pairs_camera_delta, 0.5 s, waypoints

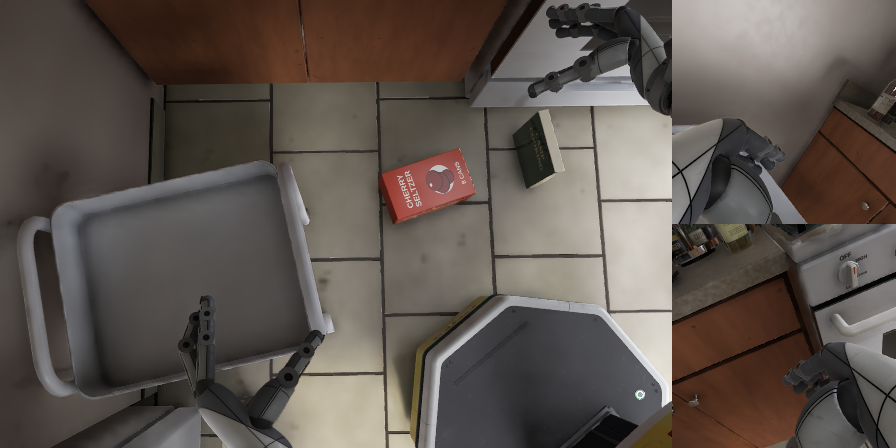R 272 -223 688, -78 -6 63, 38 -84 39, 104, tips 9 -10 133, 25 112 135, 7 113 135, -11 113 131. L -82 110 584, 22 -78 58, 97 24 -4, 104, tips 9 10 133, 25 -112 135, 6 -113 135, -11 -113 131. Camera 1480, 0 -13 -99

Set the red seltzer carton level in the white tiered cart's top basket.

R: position x=+2 y=+3 z=+120 rotation rx=-11.3 ry=+3.8 rz=+0.5 | L: position x=+148 y=-93 z=+79 rotation rx=-1.6 ry=+12.7 rz=+13.0 middle middle_x=+0 middle_y=+0 middle_z=+0
